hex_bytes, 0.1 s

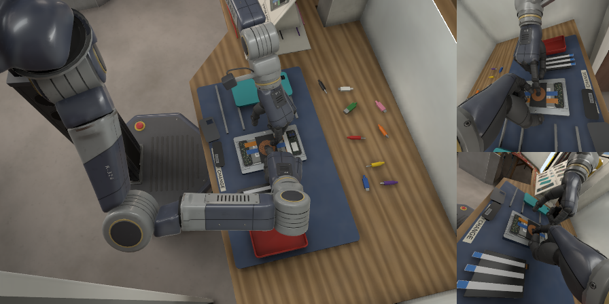R 79 892 293, 0 99 11, 3 -11 99, 0, tips 33 78 95, 29 110 121, 5 40 64, -10 38 58, -22 37 54. L 58 861 397, -21 97 -9, -63 -6 78, 35, tips 15 -13 125, 15 -81 125, 6 -44 75, -10 -40 67, -22 -39 60. Base. Camera 920, -3 93 37, 100 4 0

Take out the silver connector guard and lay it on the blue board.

800800800800800800FFF8008008008008008008008008008008008008008008007B17A67E47DF8208E2A58800800800800800800800800800800800800800800800800800800
